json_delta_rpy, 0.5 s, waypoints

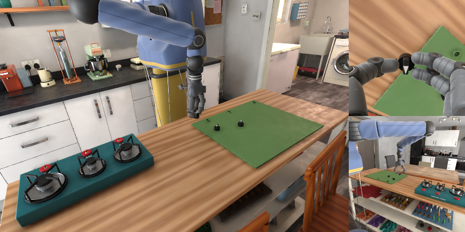R 602 -298 130, 2 -1 -100, -51 86 -2, 20, tips 0 -25 159, 15 16 160, -15 19 161. Base. Camera 1282 -838 584, -76 46 -47, 55 83 -7

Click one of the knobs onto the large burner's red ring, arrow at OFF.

{"arm": {"position": {"x": -70.0, "y": -185.4, "z": -1.6}, "rotation": {"roll": -0.5, "pitch": 0.4, "yaw": -10.1}, "grip": 0.03, "thumb": {"thumb_x": 0.0, "thumb_y": 7.7, "thumb_z": -4.0}, "index": {"index_x": 0.0, "index_y": -5.1, "index_z": -2.5}, "middle": {"middle_x": 0.0, "middle_y": -7.2, "middle_z": -3.4}}}
